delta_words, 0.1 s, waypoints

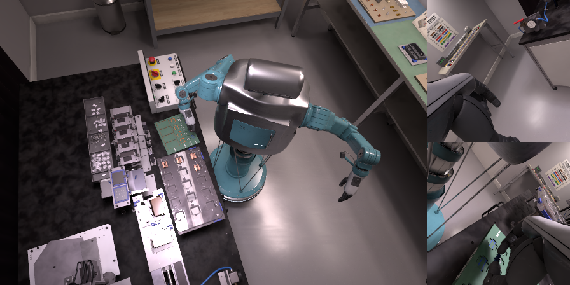R -56 1427 799, -10 99 -10, 44 -5 -90, 8, tips 18 30 106, 18 63 108, 6 45 64. L 657 1222 372, 0 100 0, 29 0 96, 39, tips 15 -10 124, 15 -84 125, 6 -44 74. Base. Camera 1634, 5 89 44, 100 -6 0

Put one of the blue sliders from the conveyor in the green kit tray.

R right 2 down 16 away 2 ccw 1 close 8t500503498i500496499m500499502 L right 0 close 1t500500500i500501500m500500500 B500500500
